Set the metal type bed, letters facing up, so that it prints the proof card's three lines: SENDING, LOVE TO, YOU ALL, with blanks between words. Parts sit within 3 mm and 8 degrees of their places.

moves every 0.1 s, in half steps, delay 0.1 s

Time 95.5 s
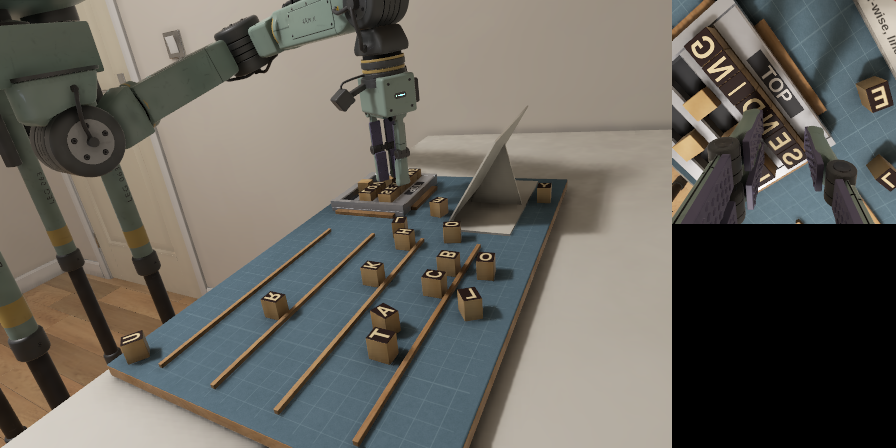C522 R517550422500600500528500404031e456496491

R540502451500602500500e543522454
R539502453500600500500e539518453
R533502457500590500500e533514457
R528502465501574498500e526514465
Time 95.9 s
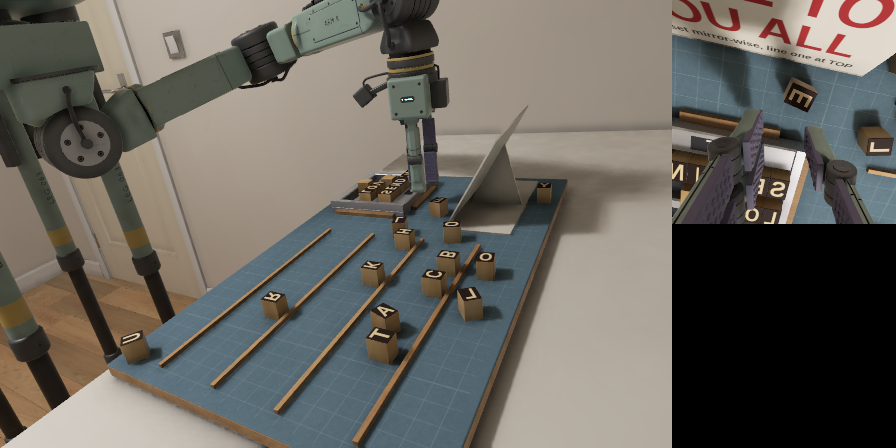C522 R524551413500600500465500406031e465500481

R519502477501552498500e518510475
R512502485500532500500e510506485
R505500493500514500500e505500491
Re500500500
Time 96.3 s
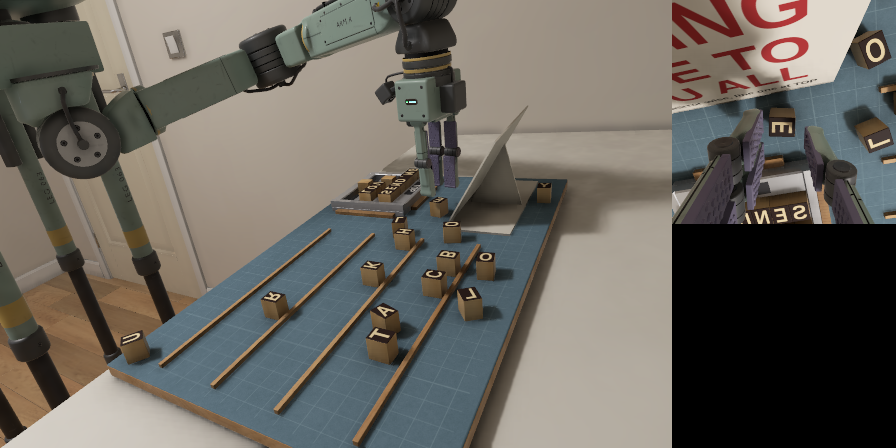C522 R528551408500600501429500429031e470503475

hold
hold
R502512501498500499500
R503524503
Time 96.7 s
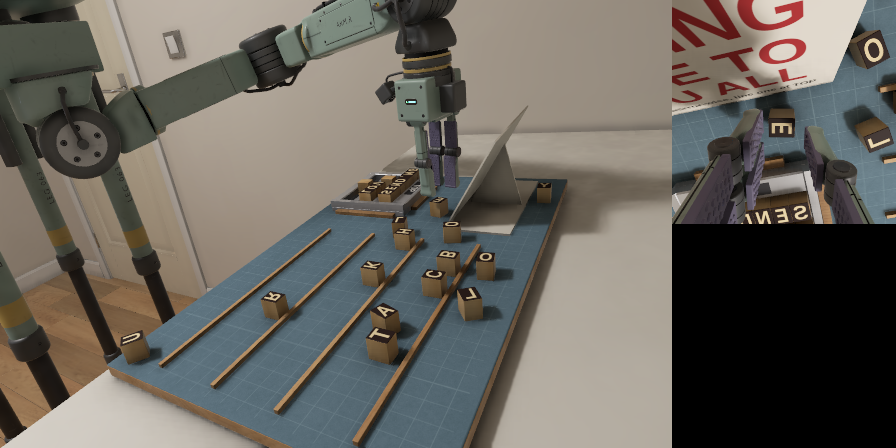C522 R528551408500600501429500429031e470503475

R503526503
R502520501
hold
hold
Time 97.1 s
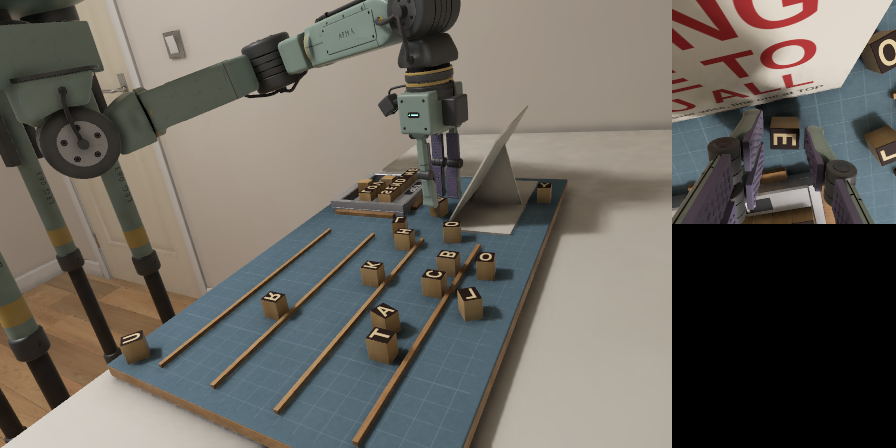C522 R529556408500600500429500429031e470505475

hold
R500500500500502500483
hold
hold
hold
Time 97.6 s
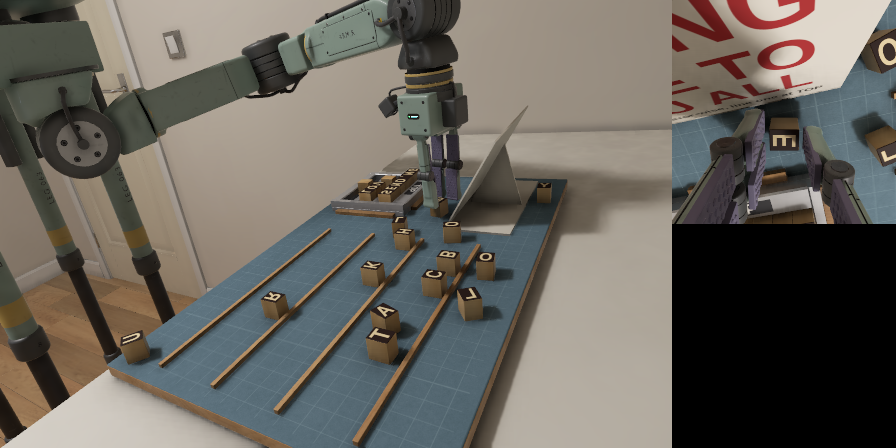C522 R529556408500600500429500430025e470506475

hold
hold
hold
hold
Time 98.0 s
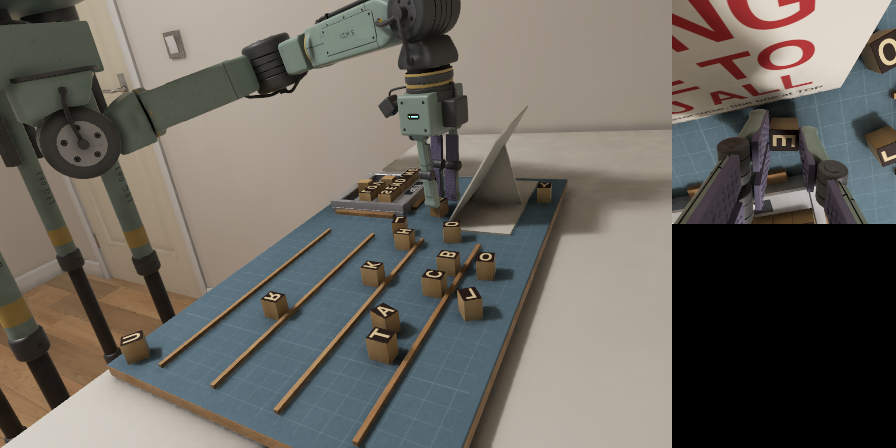C522 R529556408500600500429500430022e470506475

hold
hold
R500482500e499486497
R499464502e497476497
R495450507500508500500e493474502
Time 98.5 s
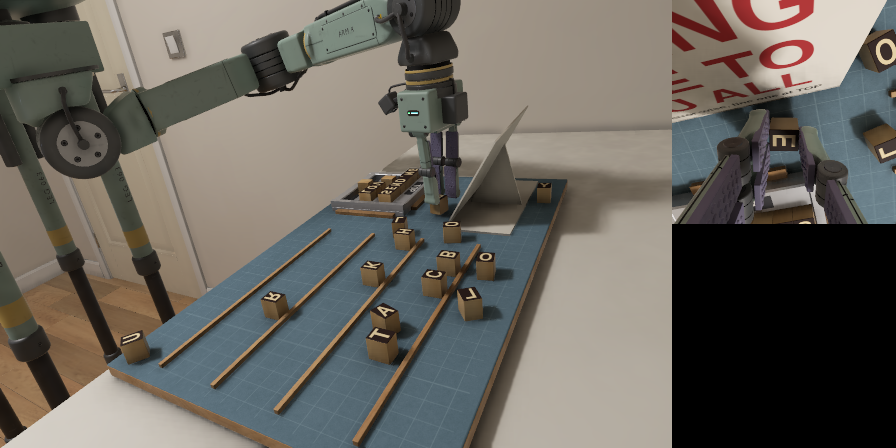C522 R529554408500600500429500430021e470505475

R490450515500520500500e490478509
R481464529500538500500e482488525
R474486542500556500500e478502537
R467500556499576502500e468514552
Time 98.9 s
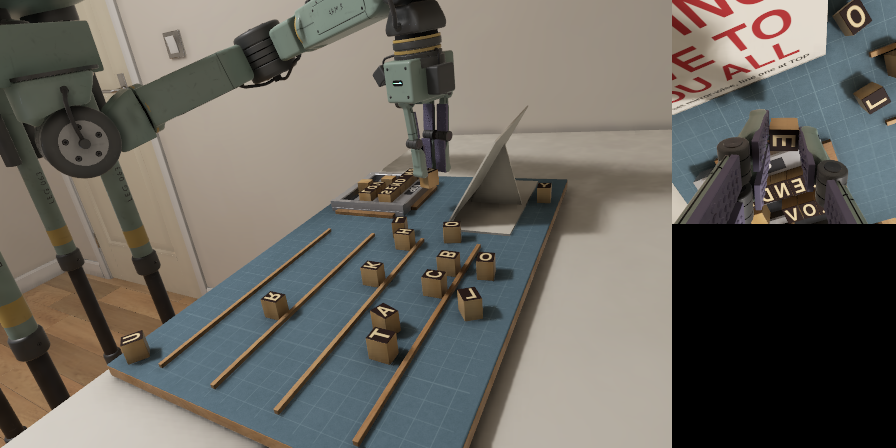C522 R526545413501600500416501446021e467500478

R459502566499590502500e459510559
R455504571502596501500e447494563
R456504567502594501500e447492557
R461504560501584503500
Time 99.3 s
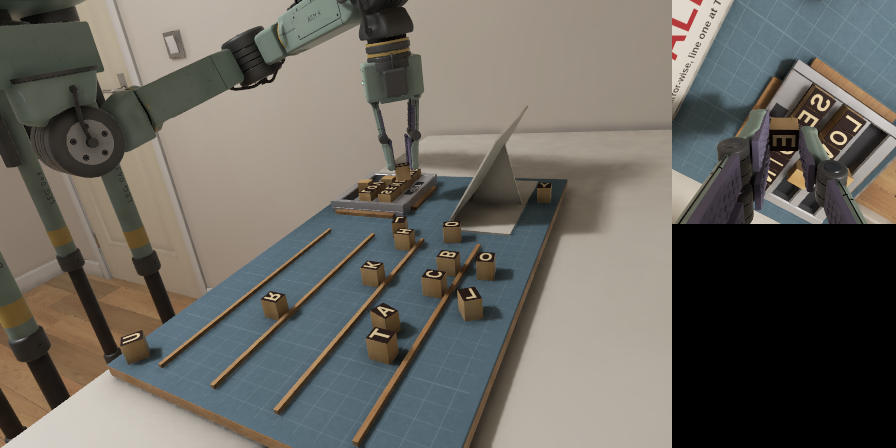C522 R517546426501600500400501508021e458501490

R469502550499568502500
R478502537500550500500e469496527
R485502522502532501500e475474514
R495500509502514501500e488476504
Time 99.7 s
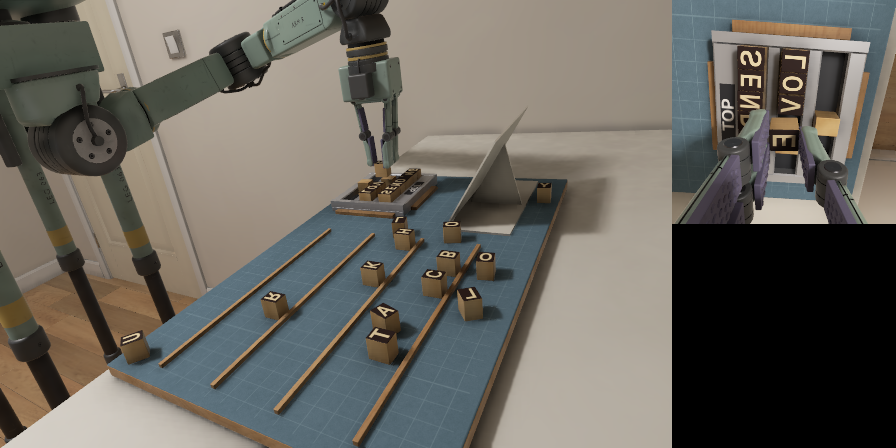C522 R511546436500600499413501550021e450503499

hold
R500500500
hold
R500502500
R502514501
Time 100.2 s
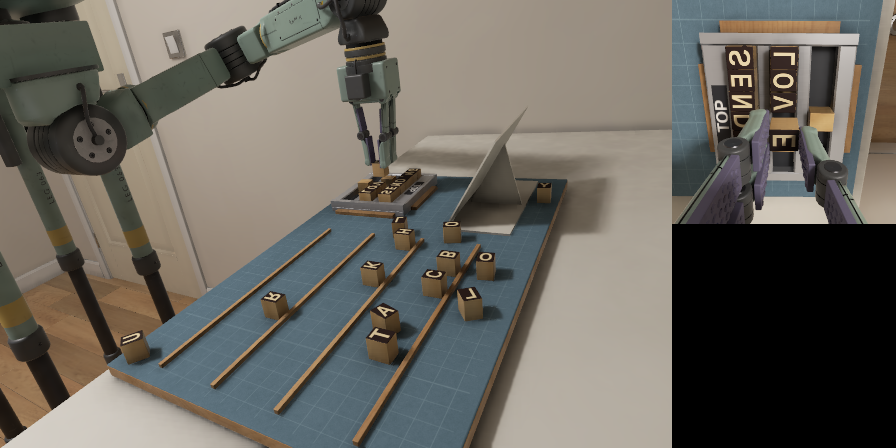C522 R511546436500600500416500553021e448500500

R502526501
R502528501
R500522500
R500518500
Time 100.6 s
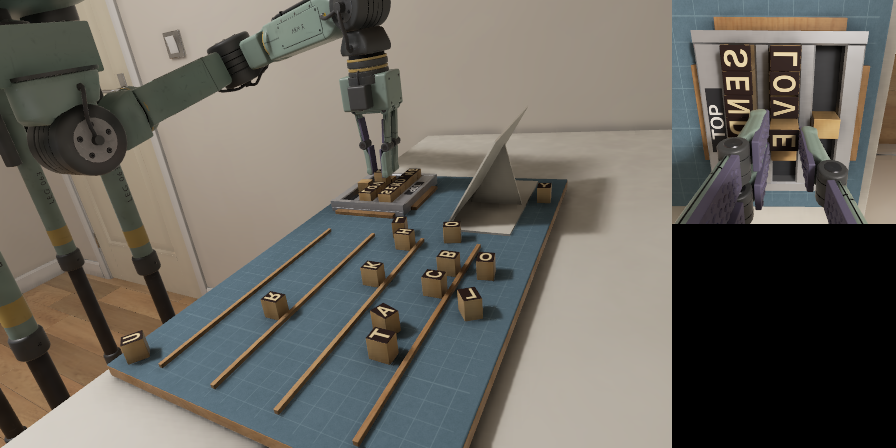C522 R511551436500600500415500553021e448502500

R498514499
R497508497
R497502497
R499500497
